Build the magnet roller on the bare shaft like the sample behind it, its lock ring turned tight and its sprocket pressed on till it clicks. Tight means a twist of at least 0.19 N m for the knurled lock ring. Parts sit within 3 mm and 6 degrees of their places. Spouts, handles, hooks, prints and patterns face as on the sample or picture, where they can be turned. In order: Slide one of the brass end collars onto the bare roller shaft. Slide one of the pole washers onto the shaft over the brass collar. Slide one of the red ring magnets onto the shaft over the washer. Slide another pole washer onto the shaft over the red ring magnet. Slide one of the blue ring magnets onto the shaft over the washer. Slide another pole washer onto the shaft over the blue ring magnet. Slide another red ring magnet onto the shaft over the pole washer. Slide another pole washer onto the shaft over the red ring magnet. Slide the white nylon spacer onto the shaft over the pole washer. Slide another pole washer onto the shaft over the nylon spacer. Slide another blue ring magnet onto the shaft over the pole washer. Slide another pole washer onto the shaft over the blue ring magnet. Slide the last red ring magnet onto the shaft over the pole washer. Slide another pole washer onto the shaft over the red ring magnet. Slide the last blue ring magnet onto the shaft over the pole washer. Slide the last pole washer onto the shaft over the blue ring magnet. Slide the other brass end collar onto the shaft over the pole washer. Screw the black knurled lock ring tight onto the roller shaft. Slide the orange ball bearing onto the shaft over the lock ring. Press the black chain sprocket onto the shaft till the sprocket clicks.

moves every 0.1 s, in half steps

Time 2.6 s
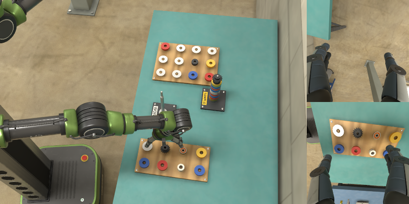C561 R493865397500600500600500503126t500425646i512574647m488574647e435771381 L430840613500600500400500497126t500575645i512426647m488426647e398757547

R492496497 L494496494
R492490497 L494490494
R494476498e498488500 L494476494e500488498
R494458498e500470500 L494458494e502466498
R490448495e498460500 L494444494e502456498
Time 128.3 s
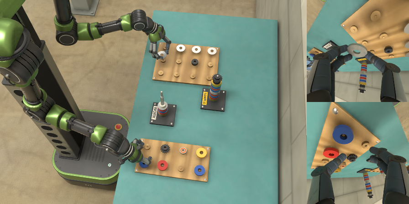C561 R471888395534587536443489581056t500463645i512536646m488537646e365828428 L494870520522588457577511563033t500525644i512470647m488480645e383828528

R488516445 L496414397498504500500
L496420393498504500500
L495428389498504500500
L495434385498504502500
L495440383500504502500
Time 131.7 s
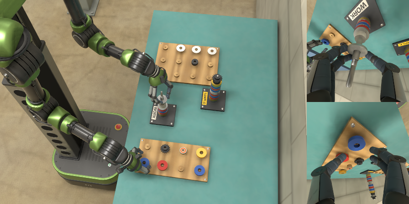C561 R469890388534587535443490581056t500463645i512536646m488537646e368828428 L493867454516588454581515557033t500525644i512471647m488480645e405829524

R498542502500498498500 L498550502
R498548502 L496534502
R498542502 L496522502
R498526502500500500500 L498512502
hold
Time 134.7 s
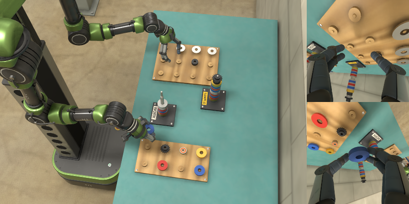C561 R479857414535587535442490581037t500474644i512529646m488527646e367828423 L508885531523587457573513567062t500540645i512461647m488461646e398829529

R538430609 L555520615502492498500
R539438613 L548520600
R539446615 L538516581502494500500
R537458615 L522510550
R536470609
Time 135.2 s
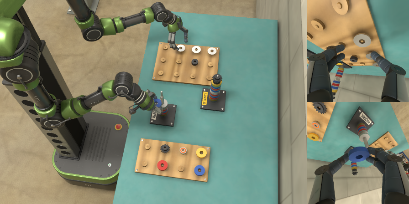C561 R488844439535587535442490581037t500474644i512529646m488527646e380829420 L519890552525588459570513570062t500540645i512461647m488461646e411828533

R529484593
R522492572 L498498500
R513498543t500520494i500478494m500482495
hold
hold
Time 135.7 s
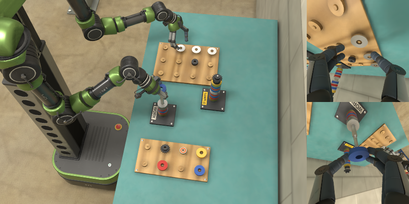C561 R492842453534587535442490581037t500473644i512528646m488526646e389829423 L519890553525588459570513571062t500540645i512461647m488461646e412828534

R498498500
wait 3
R496498498 L498498498
R496498496
hold
L498498498
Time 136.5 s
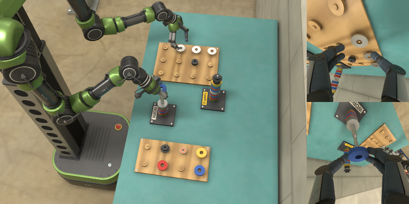C561 R492842453534587536442490581037t500473644i512528646m488526646e389829423 L519890552525588459570513571062t500540645i512461647m488461646e412828534

hold
hold
R498512500500500502500 Lt500497500i500502500m500502500
R500528500498500506500 Lt500490499i500508499m500508499
R500542500 Lt500496500i500503500m500503500
R498548500 Lt500488498i500510499m500510499
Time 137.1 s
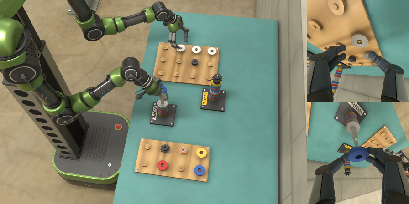C561 R493846453532588535442489581037t500473644i512528646m488526646e389829423 L519890552525588459570513571051t500534645i512465646m488465646e412828534

R496554498 Lt500503501i500499501m500499501
R496560498 Li500498500
R496564498
R498568500
R498570500
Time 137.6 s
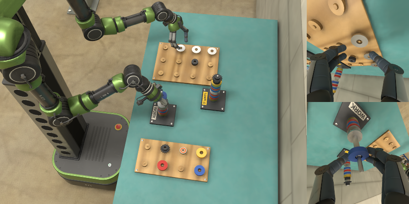C561 R493860453532588535442489581037t500473644i512528646m488526646e385829422 L519890552525588459570512571055t500536646i512464647m488465647e412828534

R498570500 L498502498m500499500
R496560498 L498520498
R496546498 L498540498500500498500
R498532498 L498548500
R498520500 L498542500
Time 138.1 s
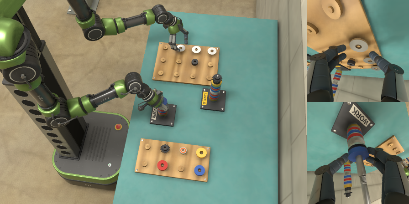C561 R493872453532588535442489581037t500473644i512528646m488526646e383829421 L519895552526588459570512570055t500537646i512464646m488464647e412828534

R498510500 L498524500
hold
hold
hold
R498500498t500511497i500489497m500492498 Lt500491500i500508500m500509500
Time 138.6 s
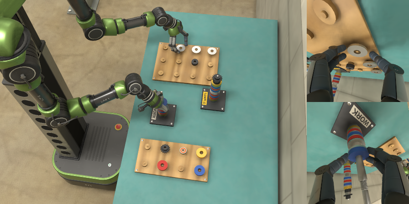C561 R493874453532588535442489581037t500473644i512528646m488526646e383829421 L519898552526588460570512571055t500537646i512464646m488464647e413828534

R496500498t500501500i500500501m500499500 Lt500488500i500512500m500512500
Rt500498500i500501500m500501500 Li500512500m500512500
R490500495t500497500i500503500m500503500 Lt500496499i500503500m500502499
R477500484t500497500i500503500m500503500 Lt500489496i500509498m500505498
R460500471t500493500i500508500m500509500 Lt500480492i500516495m500511496
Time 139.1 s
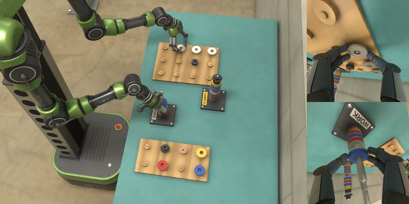C561 R491874452532588535442489581045t500468645i512531647m488530646e381829420 L519899552526588459570512571038t500528645i512469647m488476646e413828534

R444502445t500489500i500508500m500511500 Lt500486495i500514496m500508497
R438506423t500492501m500510500 L498496498t500492498i500513497m500503499
R447512402m500505500 L498484498t500492498i500516496m500502499
R463518389i500502500m500501500 L498468496t500491498
R483522380500500498500 L497448490t500486497i500520495m500506499
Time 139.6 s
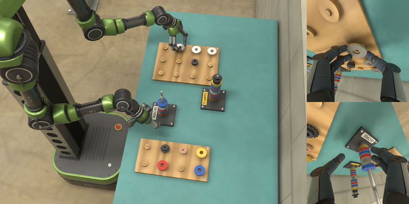C561 R481876436532588535442489581062t500460646i512538647m488540646e367828418 L519897552526588459570512571034t500526644i512469647m488480645e412828534

R497526377 L493430481t500485496i500520495
R509528378500502498500 L487412461500504500500t500483495i500522494m500508498
R515528379500502498500 L483400440t500481493i500524493m500510497
R521528381 L478396422500506500500t500480493i500525493
R525530382500500498500 L473400408500506500500
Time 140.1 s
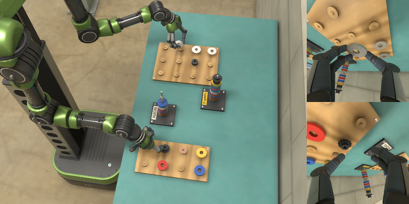C561 R484883407533587536442489581062t500460646i512539647m488540646e370829423 L516876541525588459571511569032t500524644i512469647m488481645e406829531

R529532384 L470408399500508500500
R529532390 L468416393
R527528406498502498500 L469424387498506502500
R522522423 L469428385498506502500
R514514453 L467432383498508500500
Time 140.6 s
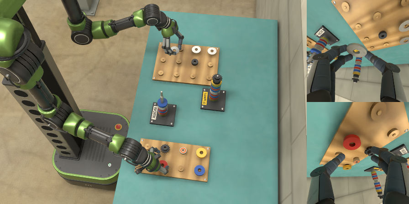C561 R490889386534587536443489581062t500460646i512539647m488540646e383829419 L510859516523588458574512566032t500524644i512469647m488481645e400829529

L465438381498508500500
L463444379498508500500
L463448377498506500500
L464452375498506500500
L464458373498506500500
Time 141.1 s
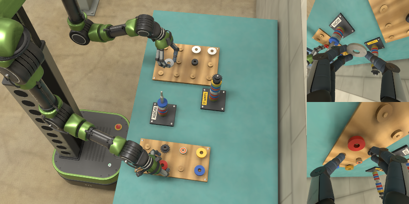C561 R490890384534587535443490581062t500460646i512539647m488540646e385829418 L503848492522588457577511562032t500524644i512469647m488481645e401829529

R498498500 L464464371498508500500
L464470371498508502500
L464478373500508502500
L465486381
L470494399500504500500t500482494i500525492m500509496
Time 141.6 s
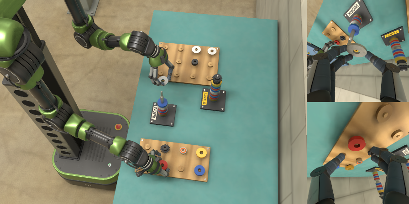C561 R490890384534587535443490581062t500460646i512539647m488540646e385829418 L495842462519588456580512558032t500524644i512469647m488481645e408829523

L476498422
L485498455498502500500
hold
hold
L498498502
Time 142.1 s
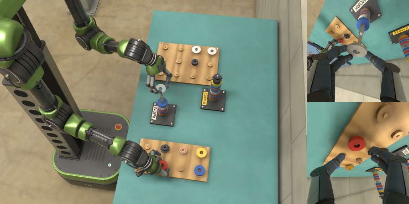C561 R490890384534587535443490581062t500460646i512539647m488540646e385829418 L493842454519588456581512558032t500524644i512469646m488481645e410828520

hold
hold
hold
R500498502
R500498504 L498500504
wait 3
Rt500503500i500497500m500496500 L502512500498500504500
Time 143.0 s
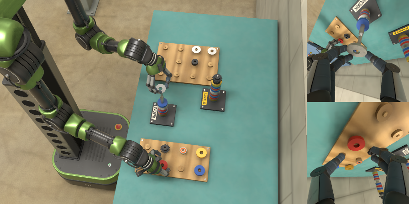C561 R490890385534587535443490581062t500460646i512539647m488540646e385829418 L493842454518588456581512558032t500524644i512469646m488481645e409828520

Rt500506499i500496500 L504526500494500506500
Rt500503500i500497500m500497500 L504540500494500506500
Rt500508498i500493499m500494499 L502546502
Rt500499500i500500499m500499500 L498552502
Ri500501500 L498556502
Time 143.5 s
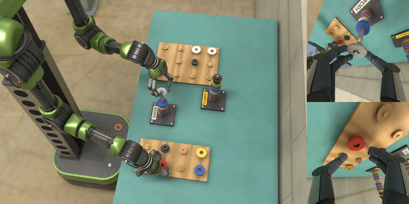C561 R490890385534587535443490581050t500466645i512533646m488534646e385829418 L494851454516587453580516557032t500524644i512469646m488481645e408829522

Rm500502501 L498560502500500500500
L498560502
L498562502
R498504502 L498560502
R498522502 L498552502
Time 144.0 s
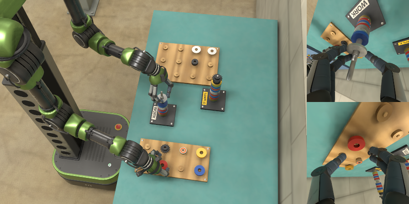C561 R490890384534587535443490581056t500463645i512536647m488536647e385829418 L494864453516587453580517557032t500524644i512469646m488481645e405829524

R498542502 L498540502
R498548502 L498528502
R500540500 L498520502
R500524500500500498500
L498504502t500483495i500525492
